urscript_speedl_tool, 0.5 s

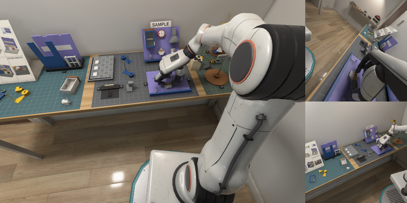R 83 564 499, -3 100 4, -99 -2 -12, 17, tips 24 39 155, 24 91 157, 9 63 93, -14 59 83, -30 58 75. Base. Camera 581, 0 83 56, 100 0 0

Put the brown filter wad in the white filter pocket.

speedl(in_tool([0.000, 0.001, 0.001, 0.00, 0.00, 0.00]), a=5)
rq_move(219)
set_thumb([-0.001, -0.010, 0.002])
set_index([0.000, 0.010, 0.002])
set_middle([0.000, 0.000, -0.003])
set_ring([0.000, 0.000, -0.002])
set_little([0.000, 0.000, 0.000])
set_base([0.000, 0.000, 0.000])
